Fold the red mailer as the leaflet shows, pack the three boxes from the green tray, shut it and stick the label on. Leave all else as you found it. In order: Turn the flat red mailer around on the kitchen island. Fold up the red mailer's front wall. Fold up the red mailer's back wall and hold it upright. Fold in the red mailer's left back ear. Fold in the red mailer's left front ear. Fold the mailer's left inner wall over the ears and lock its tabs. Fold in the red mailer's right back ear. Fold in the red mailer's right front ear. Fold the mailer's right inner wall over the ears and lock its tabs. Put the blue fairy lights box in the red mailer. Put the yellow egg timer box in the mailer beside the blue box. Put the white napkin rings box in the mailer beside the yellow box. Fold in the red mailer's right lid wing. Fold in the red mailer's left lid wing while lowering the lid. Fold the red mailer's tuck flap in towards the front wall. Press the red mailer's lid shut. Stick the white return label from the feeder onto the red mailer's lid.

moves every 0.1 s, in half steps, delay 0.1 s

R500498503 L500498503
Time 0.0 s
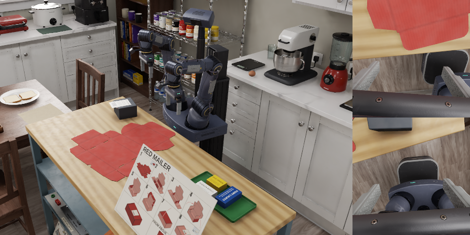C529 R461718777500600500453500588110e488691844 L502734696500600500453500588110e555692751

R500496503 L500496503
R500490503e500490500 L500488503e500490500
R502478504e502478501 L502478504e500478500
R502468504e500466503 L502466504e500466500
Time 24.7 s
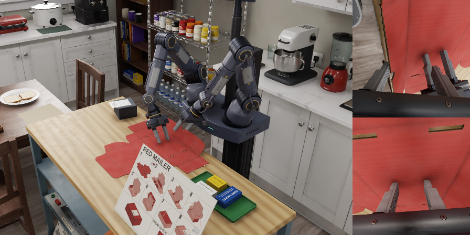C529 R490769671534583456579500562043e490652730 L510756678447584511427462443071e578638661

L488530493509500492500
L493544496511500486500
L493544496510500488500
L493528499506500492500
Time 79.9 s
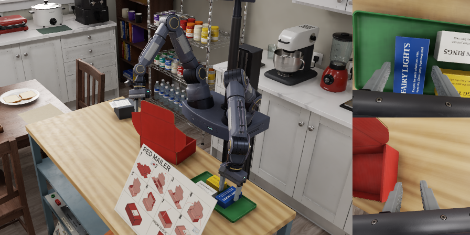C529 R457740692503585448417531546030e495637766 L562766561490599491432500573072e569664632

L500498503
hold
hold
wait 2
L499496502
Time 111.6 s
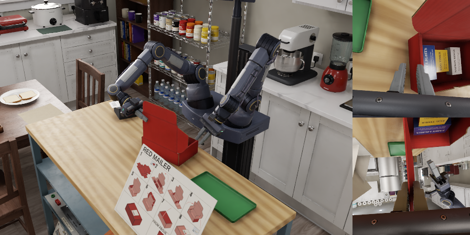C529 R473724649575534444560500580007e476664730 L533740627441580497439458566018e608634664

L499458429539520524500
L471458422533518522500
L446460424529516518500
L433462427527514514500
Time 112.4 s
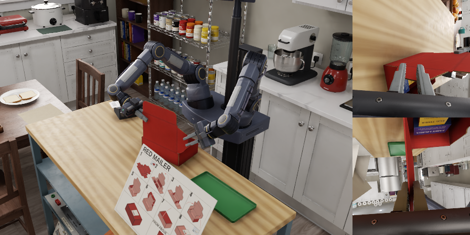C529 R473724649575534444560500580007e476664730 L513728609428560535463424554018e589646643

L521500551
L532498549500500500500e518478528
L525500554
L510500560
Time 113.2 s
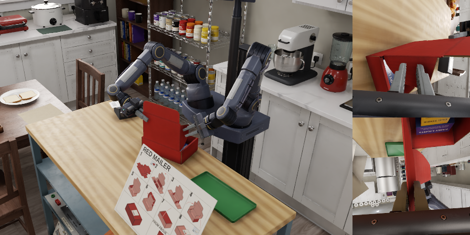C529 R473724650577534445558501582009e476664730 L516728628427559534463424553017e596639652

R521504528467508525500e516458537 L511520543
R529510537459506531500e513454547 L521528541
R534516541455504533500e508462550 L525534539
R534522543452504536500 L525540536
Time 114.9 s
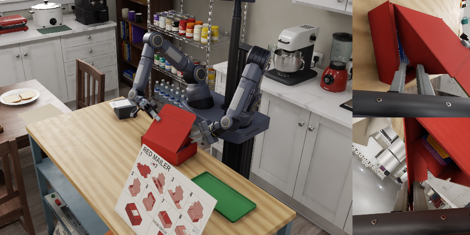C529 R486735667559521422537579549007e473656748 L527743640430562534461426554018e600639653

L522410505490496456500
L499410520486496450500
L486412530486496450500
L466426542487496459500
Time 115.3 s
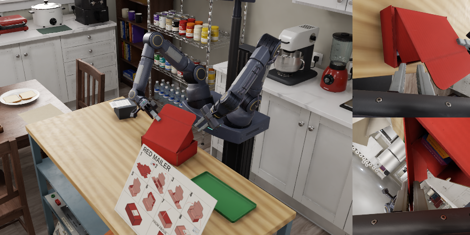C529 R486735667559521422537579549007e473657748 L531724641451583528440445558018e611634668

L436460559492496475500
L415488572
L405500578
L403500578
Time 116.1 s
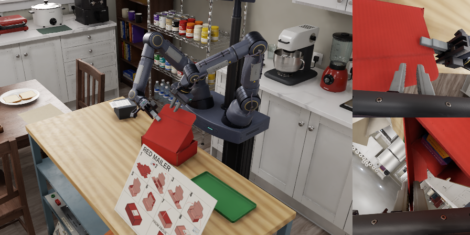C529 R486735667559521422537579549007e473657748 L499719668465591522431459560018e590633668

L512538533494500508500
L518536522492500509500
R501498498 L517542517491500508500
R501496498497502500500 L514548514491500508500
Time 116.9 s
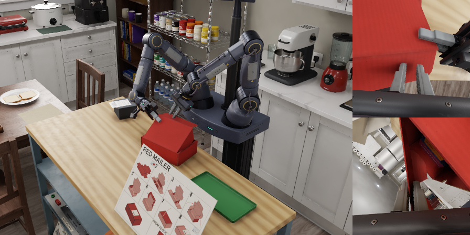C529 R487738668558522422534581548008e473657748 L501734675454588510436459565017e588633670

R506496502490500502500 L499548492493500505500
R506498505490500500500 L498544490495500503500
R508504506490500502500 L496538489496500502500
R509508508488500508500 L498530493496500502500
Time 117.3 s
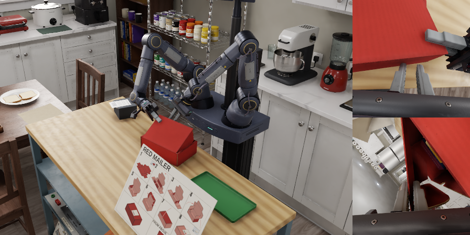C529 R487739668557518420531585541007e471659748 L500742674450587506438460567017e582634670

R511512509487498510500 L501526496499500502500
R511520512486498511500 L503524500
R511524512483498514500 L506526502
R510520510486498511500 L516510503499500502500
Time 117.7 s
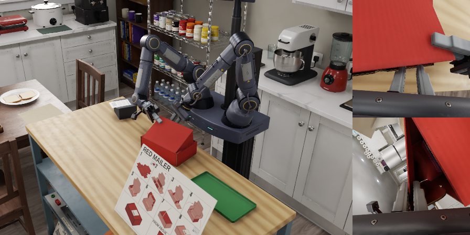C529 R488741669555515418525591533007e468662749 L500748674450586505438460568018e577635669

R506512508492498506500e492514491 L535478498495500503500
L551450488492500506500
L557440472490500510500
L551444457490500510500
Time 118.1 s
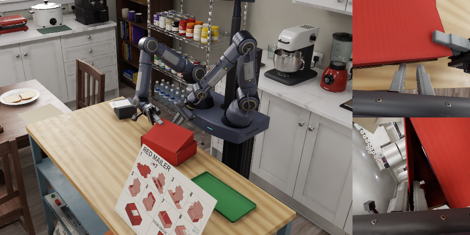C529 R489743670555513417520594528007e467664748 L507742672447585502439461569018e591632672

R503502503 L535452448491500508500
L514472445493498505500
L489506447
L476528460
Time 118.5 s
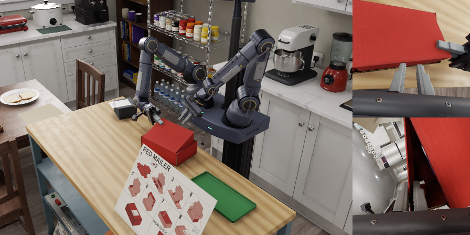C529 R489743670555513417520594528007e467664748 L513735662443582497441461571018e600632670

L484522479
L497506495
hold
hold
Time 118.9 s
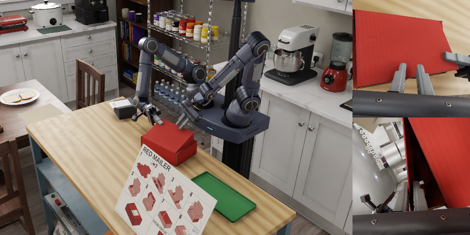C529 R489744670555513417520594528007e467664748 L509738658443582497441462571018e596633667

hold
R502498501498498499517
hold
hold
hold
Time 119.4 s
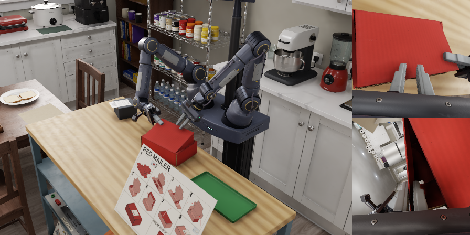C529 R489743670555513418520594528010e467664748 L509738658443582497441462571018e596633667

hold
hold
R500498503
R493496515
R482494532
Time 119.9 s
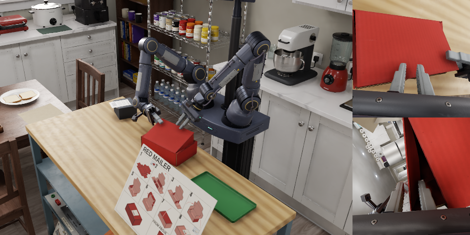C529 R489743670556512418520594528024e467664748 L509738658443582497441462571018e596633667

R474492541
R472492544
R473492542500500500500
R474492541 L503502503
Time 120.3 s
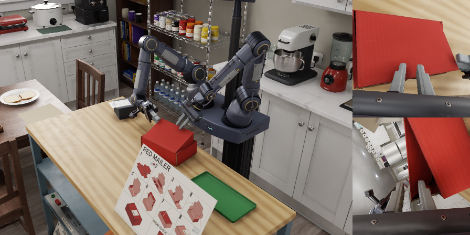C529 R483742679555512418520594528024e466662754 L509738657443582497441462571018e596633667

R477486531 L505508504500502500500
R482478522 L505518507500504500500
R485462516 L506530508
R485450516 L508538509
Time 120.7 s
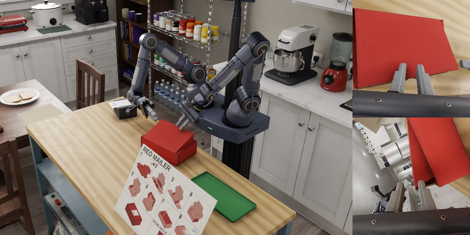C529 R479739684555513418520594528024e468659758 L510741658443582498442462572018e594634665

R486452514 L508542509
R491466511 L508542509
R496482505 L506532505
R502492501 L505522504
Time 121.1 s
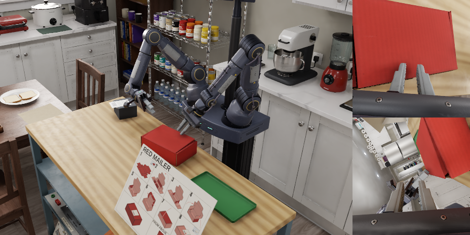C529 R476731687555513418520594528024e472655762 L511749660443582498442462572018e587636661

hold
L504500501
L510480498
L514460493
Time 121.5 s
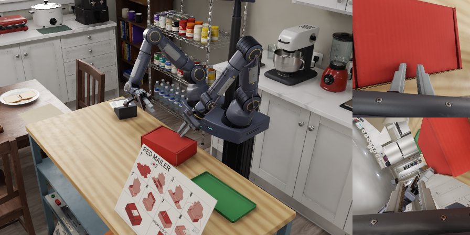C529 R476730687555513418520594528024e472655762 L511751660443582498442462572018e588636661

L511462493
hold
hold
L500498500
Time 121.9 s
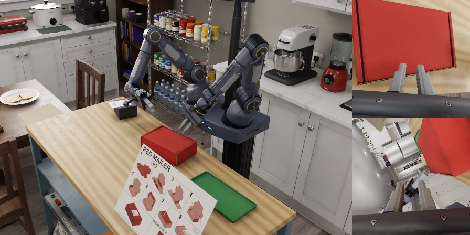C529 R476730687555513418520594528024e472655762 L513745659443582498442462572018e594634663

hold
L502498501
Re493506515
Re484512539
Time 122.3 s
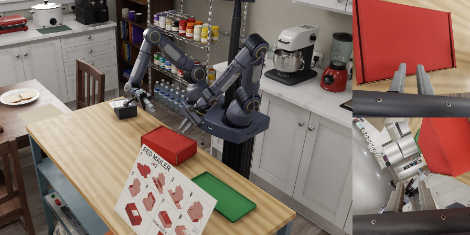C529 R476730687555513418520594528024e472655762 L513745658443582498442462572018e594634663

Re480518553
Re480522556
Re480526556
Re481528554
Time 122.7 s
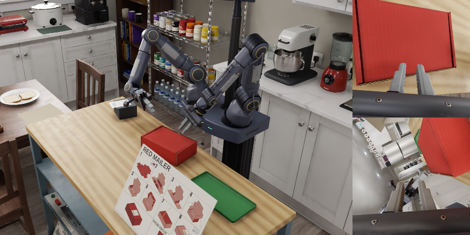C529 R476730687555513418520594528024e467659774 L513745659443582498442462572018e594634663

Re481532554
R502500501e481534552
Re483538553
Re484542551
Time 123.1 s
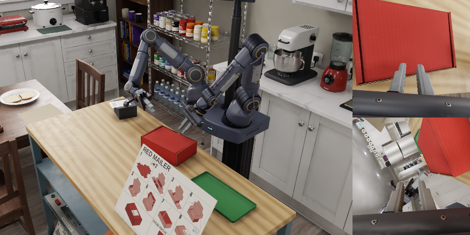C529 R476730687555513418520594528024e464666785 L513745658443582498442462572018e594634663

Re485546550
Re485548550
Re486550545
Re487554544
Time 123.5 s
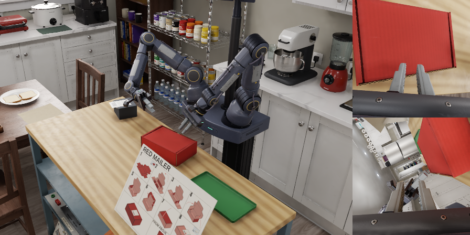C529 R476730687555513418520594528024e461675795 L513745659443582498442462572018e594634663

Re489560542
Re491560539
Re492562538
Re493562531
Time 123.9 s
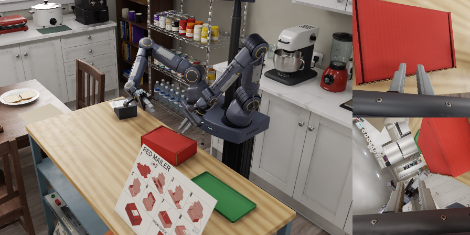C529 R476730687555513418520594528024e459688803 L513745659443582498442462572018e594634663

Re494566529
Re497566526
Re498568522
Re499566514
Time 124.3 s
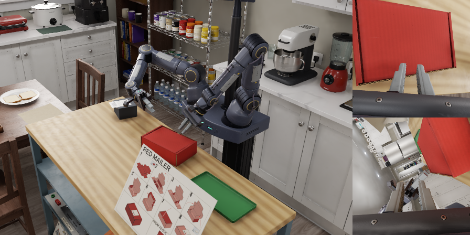C529 R476730687555513418520594528024e458698808 L513745659443582498442462572018e594634663

Re502566517
Re501568511
Re503570505
Re504570501
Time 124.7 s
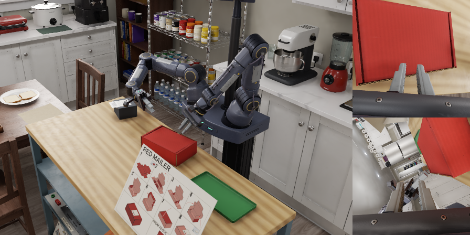C529 R476730687555513418520594528024e459715811 L513745659443582498442462572018e594634663

R477498487499512502510e504554501
R423496458499538504500e500524497
R381494434498560506500e492494488
R363494424498568506500e483476476
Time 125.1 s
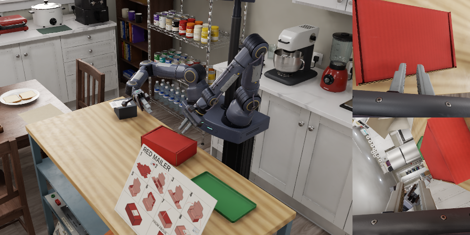C529 R465730681541513410523594524024e459721810 L513745659443582498442462572018e594634663

R362496426499570507500e476464457
R359494429499572507500
R359492442499574507500
R350494468501582508500
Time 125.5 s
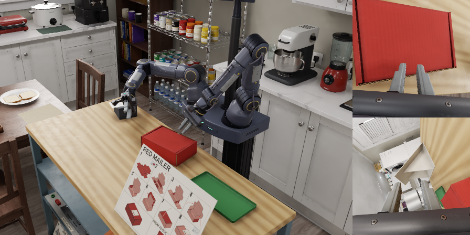C529 R436729666493513401527596510034e453712799 L513745659443582498442462572018e594635663

R349494498502586510500
R348492525504590511500e491414420
R355492544505592509500e493438414
R369494559508594506500e494462407
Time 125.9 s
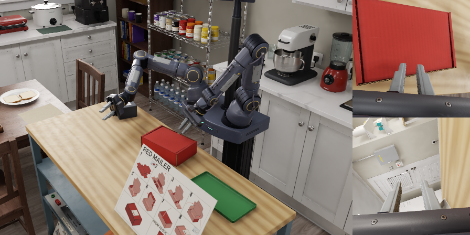C529 R405728667438511422523597496034e451696784 L513745658443582498442462572018e594634663

R395494572509594505500
R428494588509592505500
R458494602510592503500
R476496612512594502500
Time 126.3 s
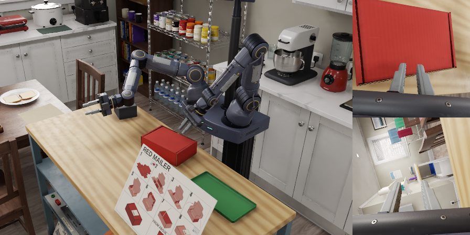C529 R386727682404511475514598488034e450693768 L513745658443582498442462572018e594634663

R496494613511594499500
R524494603511592499500e505526421
R548494583510584498500
R561498558507570495500e513514430
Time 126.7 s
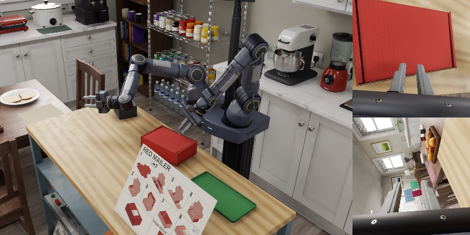C529 R386726703408510539506599488034e451697753 L513745658443582498442462572018e594634663

R562498541507556495500e531460424
R563496536507550495500e551418412
R565490540505552497500e566412404
R573492547504558495500e575428401
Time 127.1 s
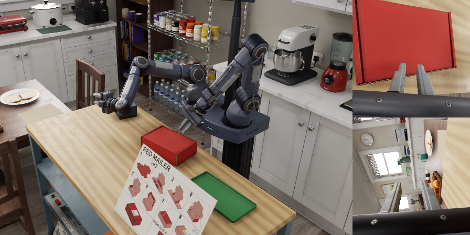C529 R397726711427510567505599491034e456690742 L513745658443582498442462572018e594634663

R576492546504560495500e576454404
R562490535503548497500e562474424
R534494515498526499500e533492460
R511498506498508499500
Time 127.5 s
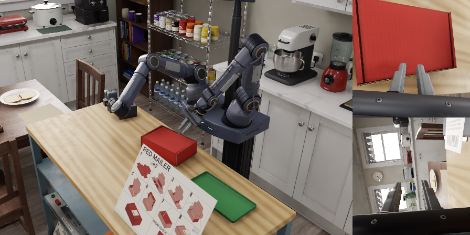C529 R411725719459508591503600492034e471679722 L513745658443582498442462572018e594634663

hold
hold
hold
R496526517e502510491
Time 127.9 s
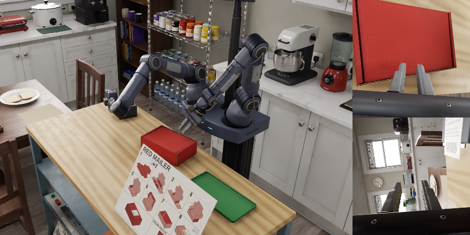C529 R411725719460509591504600492034e471679722 L513745658443582498442462572018e594634663

R489556530e503520484
R485574537e502530478
R485572537e501530480
R484572539e492538488
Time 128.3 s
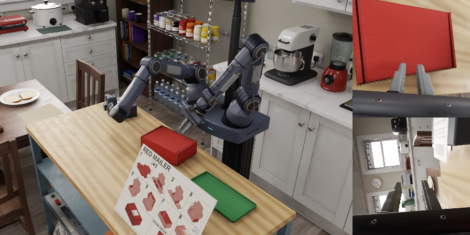C529 R408738726460509591504600492034e472684719 L513745658443582498442462572018e594634663

R487568538e484540497
R504562539498502499500
R522548536
R528528528
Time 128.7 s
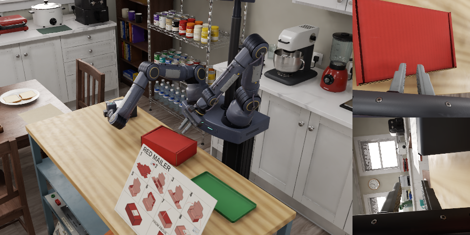C529 R409751733461509592504600492034e469689719 L513745658443582498442462572018e594634663

R527510517
R527498512
R525498510
R516498508
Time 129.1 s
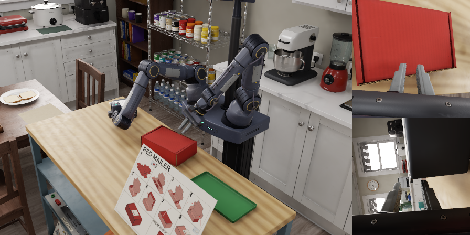C529 R414752736461509592504600492034e470686720 L513745658443582498442462572018e594634663

hold
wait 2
R502498501500500500466 L502498501500500500518
hold
hold
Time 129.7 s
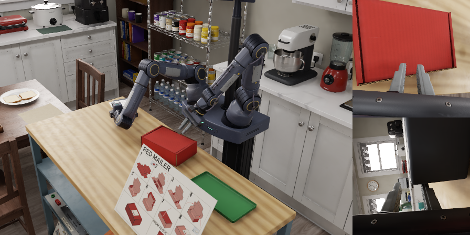C529 R415752737461509592504600492034e470685720 L513745658443582498442462572018e594634663

hold
hold
hold
R502502501
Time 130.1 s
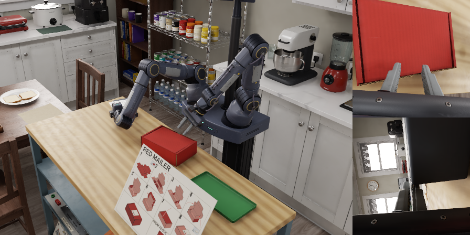C529 R415752737461509592504600492000e470685720 L513745658443582498442462572036e594634663

hold
R497500500
R491496498
R485492493
R479490491
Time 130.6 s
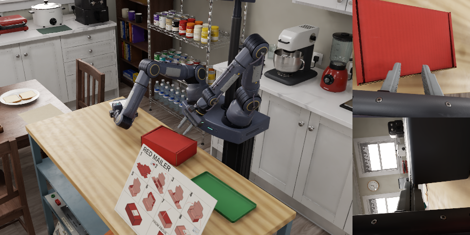C529 R414752736461509592504600492000e470686720 L513745658443582498442462572036e594634663

R484474495
R488446495
R494424498
R502416501
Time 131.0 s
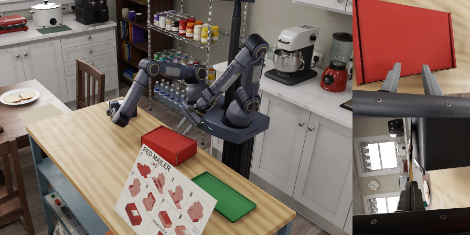C529 R410744735461509592504600492000e471681722 L513745658443582498442462572036e594634663

R484434482500482500500 L497498500500500497500
R449466443500450503500 L490494497498500493500
R420492411500428503500 L484490495498498490500
R412500399500420500500 L481488495499496489500
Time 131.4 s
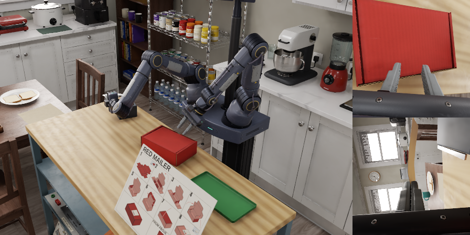C529 R403734727442509581505600492000e475673722 L511744658446584497441464572036e591634666

R414500396500416500500 L481488495500496490500
R424500394500414500500 L481488495499498489500e472496521
R451500390500416500500 L482490493499498489500e471496520
R484500381500416500500 L481488495499498489500
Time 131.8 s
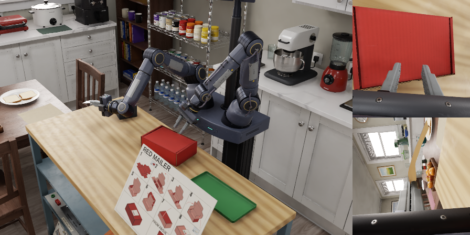C529 R386734706407509536508600497000e476669724 L507742656453588496437469571036e586633671

R515500371500416500500 L484488495499496489500
R536500364500416500500 L482488493499496489500
R549502362498414499500 L482490493500498487500
R556502368498414499500 L482490493502498488500
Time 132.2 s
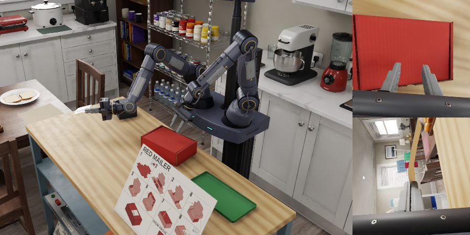C529 R389734679403508479508600502000e477665727 L503740655460592495433475570036e581633673

R576502382500414500500 L481488495500498490500
R604502404500416500500 L483488496499498489500
R628502426500418500500 L483488496499498489500
R641500442500420500500e483492540 L483488496499496489500
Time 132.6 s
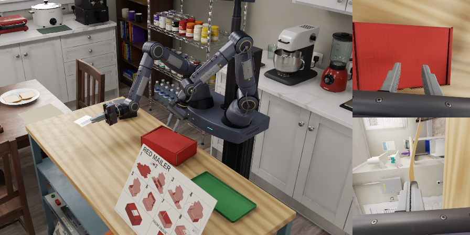C529 R406734656431509428506600506000e473664735 L499738654468595494430481569036e576634675

R647500450500422500500e487496528 L482488493499496489500
R653500452500420497500e488504518 L484488492499498489500
R651502471498422499500e487508515 L484490492500498490500
R652506498500422500500e490506512 L482490493500498490500
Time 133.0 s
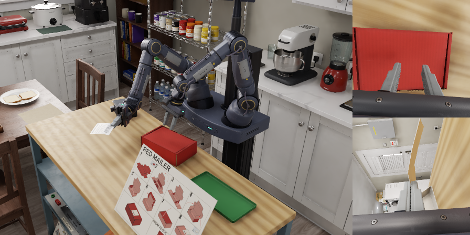C529 R436734646478509403502600508000e471663740 L495736652476597493427487567036e571635676

R648510531500424500500e491504511 L481490495499498489500
R646510555500424500500e494502508 L481488495499498489500
R638512569501428498500 L482488493499496489500
R638512571501430498500 L484488492499496489500
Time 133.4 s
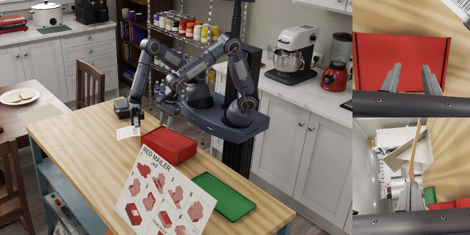C529 R465736652529509405497600508000e470663742 L491734651484598493425493566036e564637677

R638512571500430500500 L484490492499498489500
R639512573500428500500 L482490493500498490500
R608510557501444498500 L487492497499498492500
R557504531501470498500
